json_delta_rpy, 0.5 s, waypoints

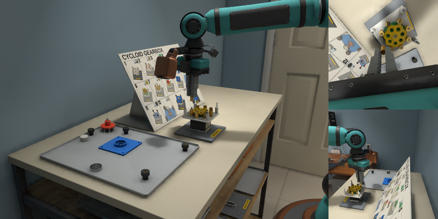R 540 312 139, 0 0 -100, -99 17 0, 11. Base. Camera -6 1088 399, 62 -72 -32, -76 -65 0

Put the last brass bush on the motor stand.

{"arm": {"position": {"x": -0.9, "y": -0.6, "z": -37.0}, "rotation": {"roll": 0.1, "pitch": 0.0, "yaw": 0.0}, "grip": 0.00}}
